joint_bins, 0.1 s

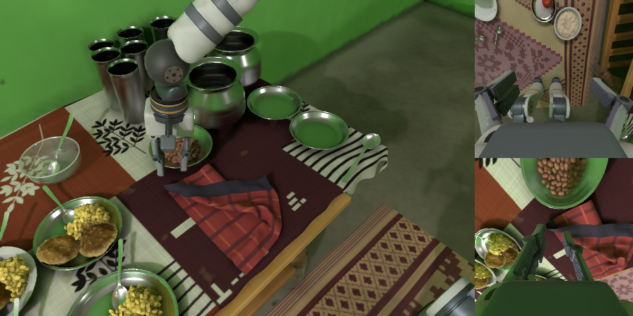R joints 143 77 28 71 -73 -46 109, 371 -609 90, 8 -9 -99, -84 53 -12, 32. L joints 126 -3 66 99 88 66 -79, 337 -65 130, 0 0 -100, 0 -100 0, 120. Torso joints 250. Camera 553 -131 612, -40 -56 -72, -80 60 -2

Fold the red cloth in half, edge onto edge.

134 153 145 150 102 107 114 68 128 128 128 128 128 128 128 255 128
